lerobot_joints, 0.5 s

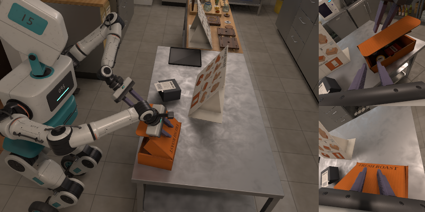R joints 103 16 -95 60 -71 61 46, 658 12 149, 33 48 -81, 3 -87 -50, 36. L joints 134 34 -124 133 -122 66 86, 500 122 141, 77 -4 -64, -26 -93 -25, 36. Torso joints 215. Base. Camera 785 -789 1023, -16 73 -67, 96 26 5
{"right_j1.pos": 103.2, "right_j2.pos": 15.7, "right_j3.pos": -94.7, "right_j4.pos": 60.0, "right_j5.pos": -71.1, "right_j6.pos": 60.7, "right_j7.pos": 46.3, "right_grip.pos": 28, "left_j1.pos": 133.6, "left_j2.pos": 34.0, "left_j3.pos": -123.6, "left_j4.pos": 133.4, "left_j5.pos": -122.1, "left_j6.pos": 65.8, "left_j7.pos": 86.3, "left_grip.pos": 28, "t1.pos": 214.6, "forward.pos": 0.0, "left.pos": 0.0, "turn_left.pos": 0.0}

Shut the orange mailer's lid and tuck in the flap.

{"right_j1.pos": 103.3, "right_j2.pos": 15.6, "right_j3.pos": -94.7, "right_j4.pos": 59.9, "right_j5.pos": -71.1, "right_j6.pos": 60.8, "right_j7.pos": 46.3, "right_grip.pos": 28, "left_j1.pos": 133.5, "left_j2.pos": 32.6, "left_j3.pos": -114.6, "left_j4.pos": 113.5, "left_j5.pos": -75.3, "left_j6.pos": 64.9, "left_j7.pos": 19.9, "left_grip.pos": 28, "t1.pos": 214.5, "forward.pos": 0.0, "left.pos": 0.0, "turn_left.pos": 0.0}
